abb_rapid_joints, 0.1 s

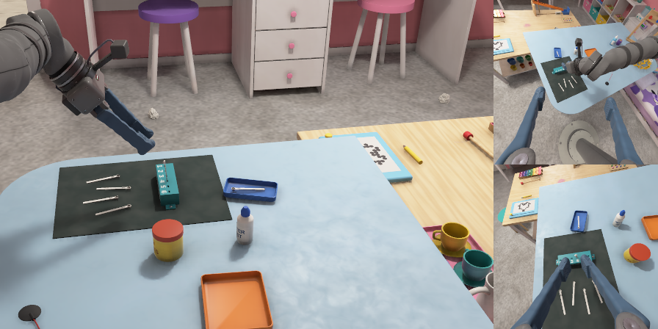R joints 79 29 -98 102 66 -93 -60, 636 -115 118, 61 -10 -78, -17 -99 0, 22. L joints 88 50 -69 139 -127 83 27, 428 46 360, 42 -54 -73, -70 -70 11, 124. Camera 440 -1063 656, 33 79 -52, 93 -37 2
T_ROB_R: MoveAbsJ [78.8,29.4,-98.2,101.8,65.9,-92.6,-59.7], vmax, fine, tool0;
T_ROB_R: g_MoveTo 22.0;
T_ROB_L: MoveAbsJ [88.4,49.8,-69.2,139.3,-126.7,82.8,26.5], vmax, fine, tool0;
T_ROB_L: g_MoveTo 124.0;

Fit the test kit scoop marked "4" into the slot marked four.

T_ROB_R: MoveAbsJ [80.3,29.7,-98.1,104.2,68.5,-95.4,-57.8], vmax, fine, tool0;
T_ROB_L: MoveAbsJ [88.5,49.8,-69.3,139.3,-126.8,82.8,26.5], vmax, fine, tool0;
